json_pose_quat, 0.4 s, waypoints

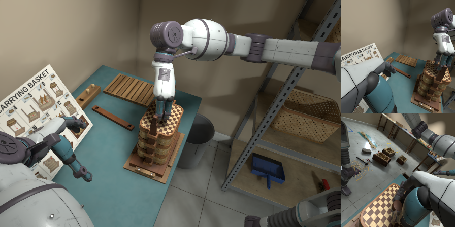R 601 -128 228, -1 -2 -100, -24 97 -2, 21, tips 21 38 153, 33 81 154, 9 77 154. L 742 133 256, -47 -36 -81, -61 79 0, 119, tips 21 26 145, 30 -142 146, 5 -143 148. Base. Camera 487 456 795, 10 -71 -69, -95 -28 15
{"right": {"position": [0.601, -0.128, 0.228], "rotation": [0.005, 0.120, -0.993, 0.008], "gripper": 0.021, "thumb": [0.021, 0.038, 0.153], "index": [0.033, 0.081, 0.154], "middle": [0.009, 0.077, 0.154]}, "left": {"position": [0.742, 0.133, 0.256], "rotation": [0.292, 0.305, -0.901, 0.098], "gripper": 0.119, "thumb": [0.021, 0.026, 0.145], "index": [0.030, -0.142, 0.146], "middle": [0.005, -0.143, 0.148]}, "base": [0.000, 0.000, 0.000]}

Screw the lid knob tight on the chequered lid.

{"right": {"position": [0.599, -0.129, 0.228], "rotation": [0.002, -0.246, -0.969, 0.000], "gripper": 0.006, "thumb": [0.022, 0.048, 0.151], "index": [0.033, 0.076, 0.153], "middle": [0.008, 0.073, 0.153]}, "left": {"position": [0.743, 0.134, 0.256], "thumb": [0.022, 0.026, 0.145], "middle": [0.006, -0.142, 0.148]}, "base": [0.000, 0.000, -0.001]}
